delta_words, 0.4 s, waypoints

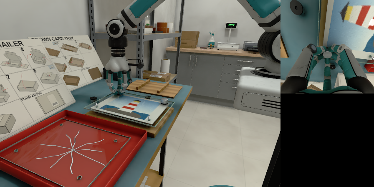R -87 255 733, 0 100 0, -95 0 -32, 20, tips 0 -18 147, 17 -5 146, 10 15 147, -10 15 147, -16 -5 147. Base. Camera 315, 1 34 94, 100 -3 0

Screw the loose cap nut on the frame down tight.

R right 1 up 1 near 1 cw 49 close 15t500511494i486505491m491484490r508485491l516505491
